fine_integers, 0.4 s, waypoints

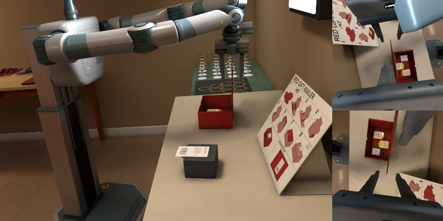R 794 -52 254, -3 13 -99, 99 10 -2, 61. L 809 64 299, 2 -24 -97, -99 -10 0, 0. Base. Camera 948 -1344 632, -31 88 -36, 95 29 -11
79417,-5171,25443,-20294,-22415,-1176,6114,80919,6355,29854,22006,-19897,2684,0,0,0,0

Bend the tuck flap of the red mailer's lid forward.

79235,-4535,21687,-20294,-22407,-1176,4638,80913,6324,29853,21999,-19904,2681,149,-7,0,1
